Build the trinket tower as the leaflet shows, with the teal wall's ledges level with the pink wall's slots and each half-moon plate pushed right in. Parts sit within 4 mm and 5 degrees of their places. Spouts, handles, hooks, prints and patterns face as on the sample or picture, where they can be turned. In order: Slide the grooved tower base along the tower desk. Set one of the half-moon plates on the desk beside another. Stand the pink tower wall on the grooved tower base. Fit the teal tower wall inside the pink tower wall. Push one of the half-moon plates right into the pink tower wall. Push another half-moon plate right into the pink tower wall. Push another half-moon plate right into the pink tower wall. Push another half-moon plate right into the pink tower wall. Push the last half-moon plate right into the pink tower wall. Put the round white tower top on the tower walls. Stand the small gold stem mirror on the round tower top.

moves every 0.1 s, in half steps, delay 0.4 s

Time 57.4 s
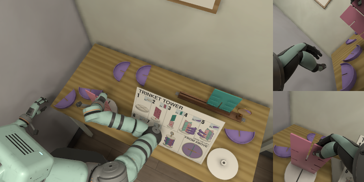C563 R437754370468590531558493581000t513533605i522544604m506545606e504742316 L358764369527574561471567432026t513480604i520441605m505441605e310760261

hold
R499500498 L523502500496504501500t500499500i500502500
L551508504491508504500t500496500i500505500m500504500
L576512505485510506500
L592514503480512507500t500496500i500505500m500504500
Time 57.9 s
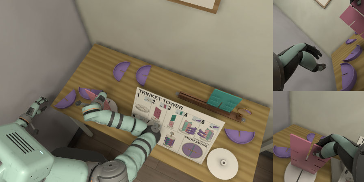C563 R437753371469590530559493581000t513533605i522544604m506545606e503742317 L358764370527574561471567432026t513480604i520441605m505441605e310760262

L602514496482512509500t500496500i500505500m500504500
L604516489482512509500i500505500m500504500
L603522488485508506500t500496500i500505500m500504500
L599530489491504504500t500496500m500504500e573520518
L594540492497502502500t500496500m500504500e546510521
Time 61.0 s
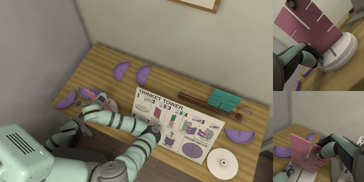C563 R437753370469590530559493581000t513533605i522544604m506545606e503742317 L417798370526586544456551426000t513461601i520452605m505453605e340773285

R496496501 Lt498521505
R496488501 Lt497522504
R496480501 Lt496523504
R497474500 Lt496524504
R499474498 Lt495525504
R499484498 Lt494526504
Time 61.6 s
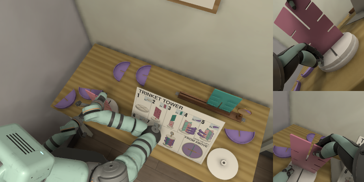C563 R437753370469590530559493581000t513533605i522544604m506545606e503742317 L417798370526586544457551426000t515462603i520452605m505453605e340773285

R499492498 Lt493527504
Lt493528504
hold
Lt493529503
Lt493530502
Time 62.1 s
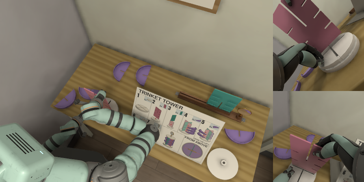C563 R437749371469590530559493581000t513533605i522544604m506545606e501742318 L417798370526586544457551426000t515464603i520452605m505453605e340773285

hold
Lt492531502
R496496501
Lt492531503
hold
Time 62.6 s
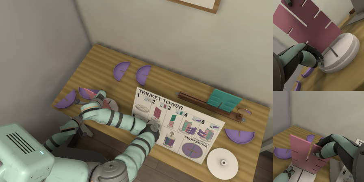C563 R437749371469590530559493581000t513533605i522544604m506545606e501742318 L417797370527586544457551426000t514465603i520452605m505453605e340773285

hold
R492496503498500497500
R488496507496500495500 Lt493531502
R486496508496500495500
R489498508496500495500
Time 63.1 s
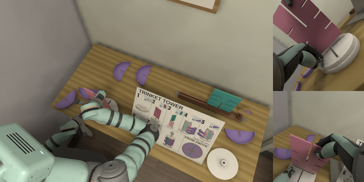C563 R437749371469590530559493581000t513533605i522544604m506545606e501742319 L417797370527586544457551426001t513466603i520452605m505453605e340773285

R489498508495500496500e487492512
R489496506495500496500e487492512
R492496503
hold
hold
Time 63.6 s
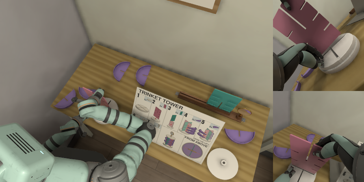C563 R435749373472592527558493581000t513533605i522544604m506545606e497742321 L417797370527586544457551426002t513466603i520452605m505453605e340773285

hold
R499496498500500497500
R499496498499502496500
hold
R499494498500500497500 Lt493530503
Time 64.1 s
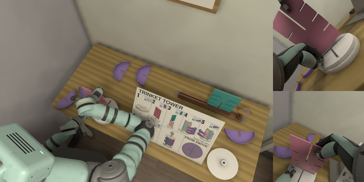C563 R434750374474593525558494581000t513533605i522544604m506545606e496741323 L417797370527586544457551426002t513466603i520452605m505453605e340773285

hold
hold
hold
R498498501
hold
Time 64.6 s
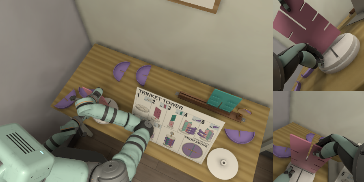C563 R434749373477594525559493581000t513533605i522544604m506545606e495741323 L417797370527586544457551426002t513466603i520452605m505453605e340773285

Lt493531501
hold
hold
R498498497
R496500495 Lt493531502
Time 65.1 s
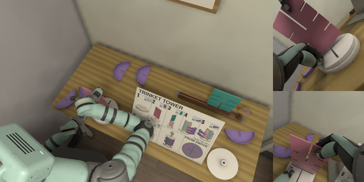C563 R434750373477594525559493581000t513533605i522544604m506545606e495741323 L417797370527586544457551426001t513466604i520452605m505453605e340773285

R496500498
R497502500
R497506500
R500508500
R500510500498498501500
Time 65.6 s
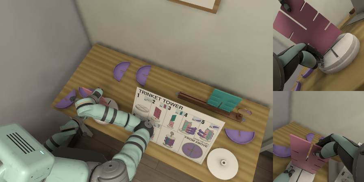C563 R434750373477594525559493581000t513533605i522544604m506545606e495741323 L417797370527586544457551426002t513467603i520452605m505453605e340773285

R500512503498498504500
R501514502
R503514500500500503500 Lt495529503
R502514499501500504500 Lt496529503
R503516498502500506500
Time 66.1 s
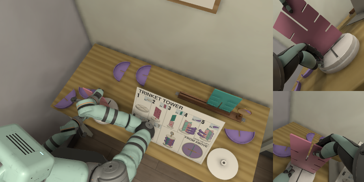C563 R434752373476594525558493581000t513533605i522544604m506545606e496741322 L417797370526586544457551426003t512468603i520452605m505453605e340773285

R505516496502500506500 Lt497528503
R505516496501500504500
R503516498501500504500 Lt497528503
R503518498 Lt497527503
R503520498500500503500 Lt497527503
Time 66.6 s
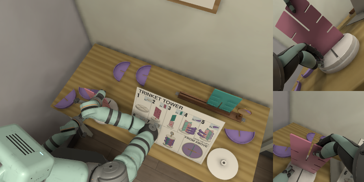C563 R436753372471592527559495581000t513533605i522544604m506545606e500742320 L417797370526586544457551426003t512468603i520452605m505453605e340773285

R502520499
R498496504499500498500 L500500503500500500500t498527503
hold
R495498506
Lt499521501
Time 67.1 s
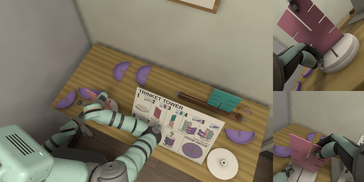C563 R438755371468590529559495581000t513533605i522544604m506545606e504742317 L417797369526586544457551426002t512467603i520452605m505453605e340773285

Lt499520502
Lt500519502
R496500498 Lt500518502
R496504498 Lt500517501
R496508498 Lt501516501
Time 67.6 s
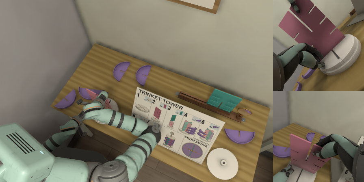C563 R438754372469591528559495581000t513533605i522544604m506545606e503742317 L418796370527586544457552426008t511473605i520452605m505453605e340773285

R496512498502500499500 Lt501515501
R494518499 Lt501515501
R494522499 Lt501514502
Lt501513502
hold
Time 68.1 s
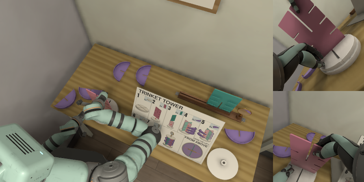C563 R438754371469590529559495580000t513533605i522544604m506545606e503742317 L417796370527586544457552426007t512472605i520452605m505453605e340773285

R497516502 Lt501512502
Lt501511502
Lt502511502
R497520502 Lt502510502
R498524504
R498524504496498498500 Lt502510501
R498522504 Lt502509501
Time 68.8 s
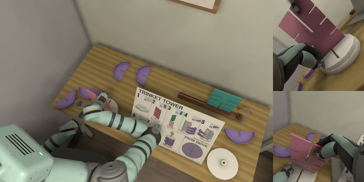C563 R438755371469590530559493580000t513533604i522544604m506545606e503743316 L417796370527586544457552426006t512471605i520452605m505453605e340773285

hold
Lt502509502
Rt504528486i494488494 L500504503t502510502i500499500m500498500
Rt502514494i497494497m499492496 L500502503t502517502i500493500m500492500
R500518503t500499500i501500500m500499500 L500496503t502524501i500488500m500487500
R500516503i502500500m500501500 L500484503t502525500
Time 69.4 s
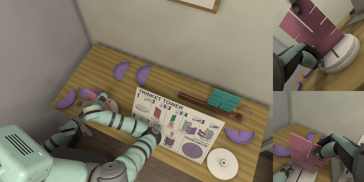C563 R438756371469590530558493581000t514534604i523544604m506545606e504743316 L417797370527586544457552426005t513470604i520452605m505453605e340773285

R500510503t499498500i501501500m500501500 L500470503t501523499
R500502500t499499500i500502500m500502500 L498458501t500516499
R500494497t499497500i501503500m500503500 L496450495499500498500t498497500
R504482492t499491500i500510500m500510499 L486442488491498494500t498488500
R510466487t499487500i500514501m499514499e507490502 L473434480483498490500t498487500
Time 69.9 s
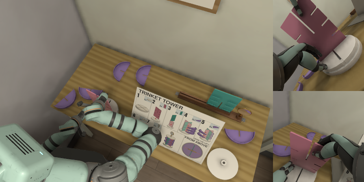C563 R438757372469591529558494581002t515531605i523546605m507546606e504743316 L417794370526586544457551426034t515487605i520441605m505441605e340773286

R518448484i497511501m498511499e510484507 L463426478476498485500t499491500
R526430485502500496500t500494500e508480511 L458422477471498482500e475494516
R538422497504500489500t500498500e512470516 L458422487468498481500
R548422511508500481500 L460424503467498480500
R558434527512500473500 L467432522467498480500
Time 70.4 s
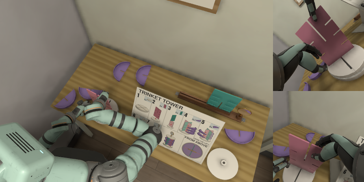C563 R440752370470591528558494581023t513522605i523557605m507558605e504742316 L413779367531588536460546421033t513485605i520440605m505439605e337772287

R564448539514498469500 L474440542469498478500
R569462548515498466500 L483448560472500476500
R572474553516500465500 L491458572474502475500
R577482552516500465500 L496466568475506474500
R583486550515500466500e552450476 L499474556477510472500e504476555
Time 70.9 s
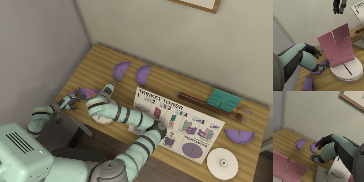C563 R453733374484592535556479580030t513518605i521560605m505561605e509733320 L403759368547588510468527409030t513482605i520440605m505439605e333770296

R591488544513502468500e552448469 L506482538478514471500e509484538
R598488537510502470500 L512490523480514473500e511490524
R600488527508502474500 L519500508485512476500
R601490522506504478500 L529510496488512481500
R604490515503504480500 L534518489492508489500
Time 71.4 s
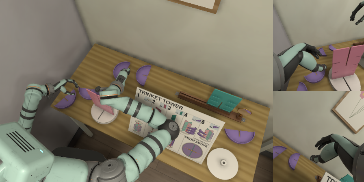C563 R476728389513587547544452576030t513518605i521560605m505561605e522721316 L402750384567573486467512406030t513482605i520440605m505439605e332763316

R604492509498504481500e533460458 L538524487495504494500
R605494504497506482500e529458458 L528518487
R606494498494506485500
R604496492489506486500 L500498497
R603498488488508487500
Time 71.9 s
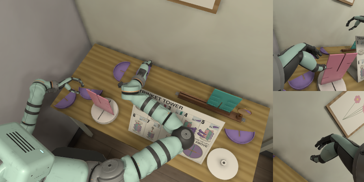C563 R505726396534579551534440572030t513518605i521560605m505561605e534710304 L410752385576558470459507409030t513482605i520440605m505439605e337763319

R602502483483508488500
R602506479479508488500
R601510475474510489500e508470477
R597514470470510490500
R595518466467510490500
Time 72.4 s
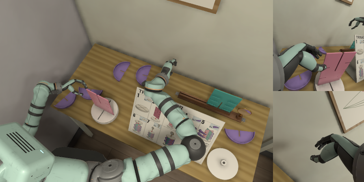C563 R535725395548578541530442576030t513518605i521560605m505561605e540700293 L413754384576557470459507409030t513482605i520440605m505439605e340764317

R594524465466510491500
R590530463466510491500
R587536462466508491500
R582544463468508491500
R576550465474506492500
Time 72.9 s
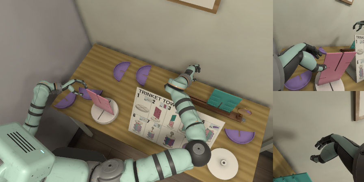C563 R564731387558580514532462587030t513518605i521560605m505561605e542693287 L413754384576557470459507409030t513482605i520440605m505439605e339764318

R562546473482504496500
R542536483490502497500
R523520490
R506508495
hold
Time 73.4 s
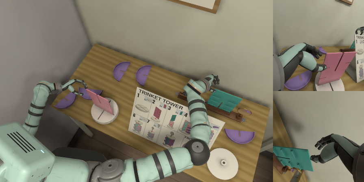C563 R587743376564576488536485592030t513518605i521560605m505561605e542695288 L413754384576557470459507409030t513482605i520440605m505439605e339764318

R496496498500502500500
hold
hold
hold
hold
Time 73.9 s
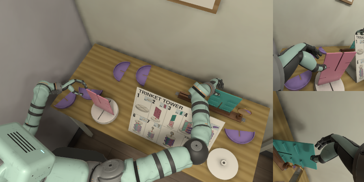C563 R592748375564575485536487592030t513518605i521560605m505561605e541698289 L413754384576557470459507409030t513482605i520440605m505439605e339764318

R498494497 L498498497
R496494495 L496498495
hold
R496494498
L497496500
Rt500502500i499499500 Lt500499500
R503502498t500506500i499494500m500495500 L505500496t500495500i500504500m500504500
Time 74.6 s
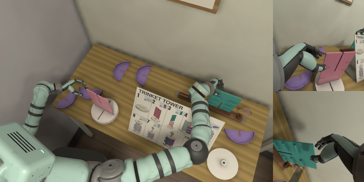C563 R592748375564575485537487592030t513518605i521560605m505561605e541698289 L413754384576557470459507409030t513482605i520440605m505439605e339764317

R511510494t500506500 L517506492
R517516492t500506500i500494500 L524512489t500494500i500504500m500504500
R521520492t500505500i500494500m500495500 L527512490t500495500i500504500m500505500
R520520493t500505500i500494500m500495500 L527510490t500495500i500504500e503498500
R515516494500498500500t500505500i500494500m500495500 L524510489t500495500i500504500m500505500e497496502
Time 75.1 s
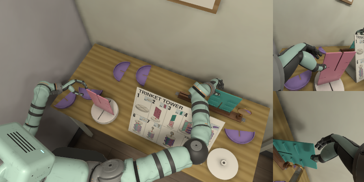C563 R593748375564576485537487592024t513521605i520557606m505559605e541698289 L414754383576557470459506409026t513480605i520442605m505441605e340764317

R508508494t500505500i500494500m500495500 L514506492t500495500i500505500m500505500
R502502496t500505500i500494500m500495500 L505502496499500498500t500495500i500505500m500505500
Rt499505500i500494500m500495500 Lt500495500i500505500m500505500
Rt499503500i500498499m500495500 Lt500494500i500505500m500505500
Rt500501499m500495500 Lt500494500i500505500m500505500
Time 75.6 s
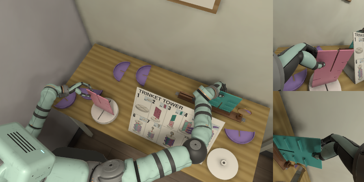C563 R598754373564576485537488592009t513528605i520549606m505552605e541701290 L422758381576557470459506409012t513473605i520448605m505448605e342765316

Rt500502499i500498499m500497500 Lt500499499m500500499
Rt501516494i498491497m500496497 Lt501486495i498505498m500505497
Rt503527488i496486495m499491494 Lt503475488i497510495m499510494
Rt504533483i495483493m499488492 Lt504468483i496514493m499514493
Ri496482492 Lt504470484
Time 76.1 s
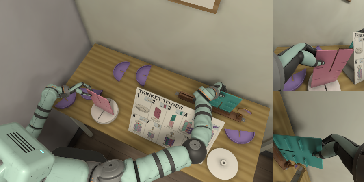C563 R599755373564576485536487592002t513531605i520545606m505546606e541702290 L422758381577557469459506409002t513468606i521453606m505453606e342765316

Ri497482491m500487492 Li496515493m500514492
hold
Rt506530484 Lm502514492
hold
hold
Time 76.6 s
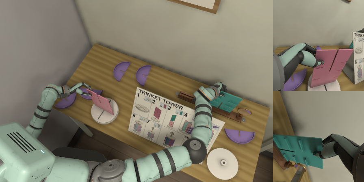C563 R599755373564576485536488592000t512533605i519544606m503545605e541702290 L422758381576557469459506409000t512466604i520454605m503454605e342765316

hold
Rt506530484
hold
hold
hold
hold
hold
Lt505471484
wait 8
R496474498
R496454498
R493446498
R486444498502498499500
R465444504504492499500e505468484
R439448508504488499500e504466479
R418446511504484499500
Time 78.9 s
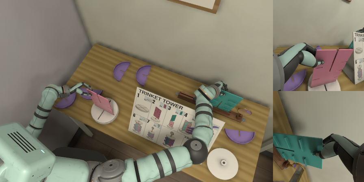C563 R599751373564576485536488592000t513533605i520544606m503545605e541700289 L422758381576557469459506409000t513465604i520454605m504454605e342765316

R408440514504480499500
R404440515504478499500
R404440515506476498500
R404440515506476498500
R402440516506478501500
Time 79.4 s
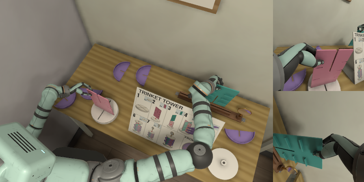C563 R587737375565576493528484595000t513533605i520544606m503545605e543691284 L422758381576557469459506409000t513465604i520454605m504454605e342765316

R402440516506478501500
R404440515504476499500
R404440515504476499500
R402440516504476499500
R402440516502476499500e494490525
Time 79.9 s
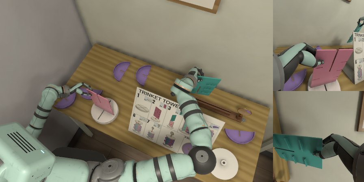C563 R564724380566575509509480598000t513533605i520544606m503545605e543685280 L422758381576557469459506409000t513465604i520454605m504454605e342765316

R404440515502476499500e494488525
R405440514500474500500e491492532
R405438514499472498500e489490536
R404440512496470498500
R403444507492468499500
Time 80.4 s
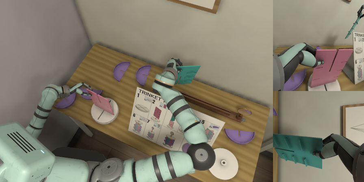C563 R536707385562574527486476596000t513533605i520544606m503545605e542682283 L422758381576557469459506409000t513465604i520454605m504454605e342765316

R400454497490468500500
R396464488487466500500
R393478480487466500500
R392488476490468500500
R394496475493470500500
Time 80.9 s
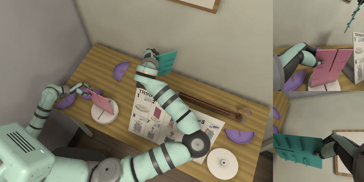C563 R510692390553574540460480589000t513533605i520544606m503545605e538679293 L422758381576557469459506409000t513465604i520454605m504454605e342765316

R392500473494470502500
R391502471494472502500
R392502473496474501500
R394504472497474502500
R394506472497472502500
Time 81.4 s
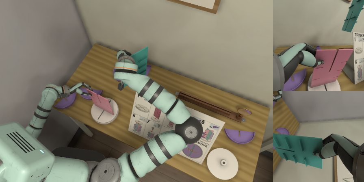C563 R481688385540578547435489575000t513533605i520544606m503545605e533676303 L422758381576557469459506409000t513465604i520454605m504454605e343765316

R397508472497474502500
R402508473497476502500
R424508479498482501500
R449508486500488503500
R474504489500494503500
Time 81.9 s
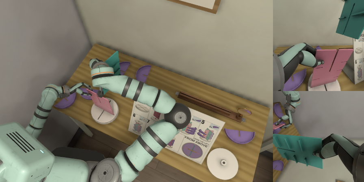C563 R451690378526581552418491556000t513533605i520544606m503545605e524675316 L422758381576557469459506409000t513465604i520454605m504454605e343765316

hold
R498496497500498500500
R499496498
hold
hold
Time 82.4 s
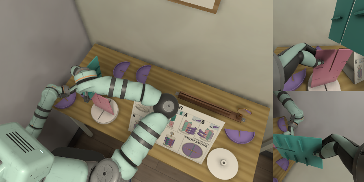C563 R434693374517582554411490544000t513533605i520544606m503544604e516676324 L422758381577557469459506409000t513465604i520454605m504454605e343765316

hold
hold
hold
R499496496
hold
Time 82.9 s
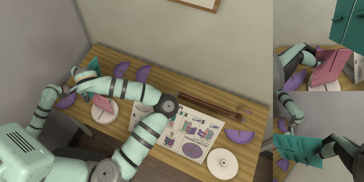C563 R434693374517582554410490543000t513533605i520544606m503544604e516676324 L422758381576557469459506409000t513465604i520454605m504454605e343765316

hold
hold
R495506496502500496500 L496496495502500499500
R492514496502500493500 L494496492504500499500
R491514494501502494500
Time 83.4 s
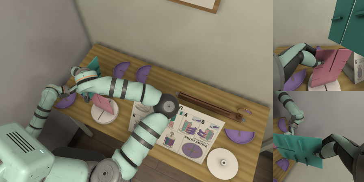C563 R434693374517582554410490543000t513533605i520544606m503544604e516676324 L422758381576557469459506409000t513465604i520454605m504454605e343765316

R494512495501502494500 L495496494502500499500
R495506496500500497500
hold
hold
R498498497503498500500
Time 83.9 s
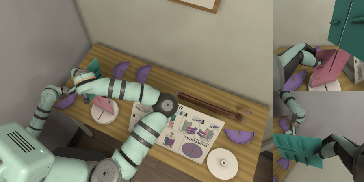C563 R433696374519582555410492543000t513533605i520544606m503544604e515676325 L422758380577557470459508409000t513465604i520454605m504454605e342765315

R496500495
hold
hold
hold
R498496497499500498500
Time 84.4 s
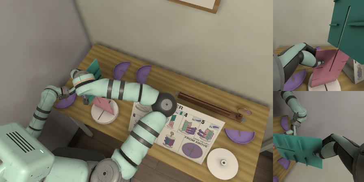C563 R432698374520581555410493543000t513533605i520544606m503544604e515677326 L421758380577557471459508409000t513465604i520454605m504454605e342766314

R498496497498500497500
R498494497
R498494497
hold
hold
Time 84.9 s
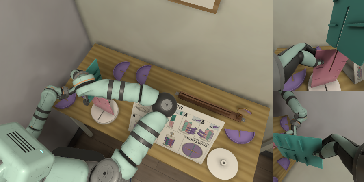C563 R432698373520581555410493542000t513533605i520544606m503544604e515677326 L421758380577557470459508409000t513465604i520454605m504454605e342766314

R499496498502502499500
hold
R499498496502500499500
hold
R499500496
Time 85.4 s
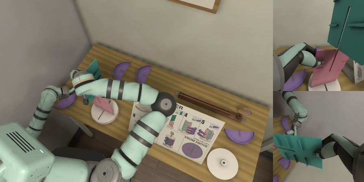C563 R432698373521581555410495543000t513533605i520544606m503544604e514676326 L421758380577557470459508409000t513465604i520454605m504454605e342766314

R498504497
R498506497
R498506497
R499508498
R499510498
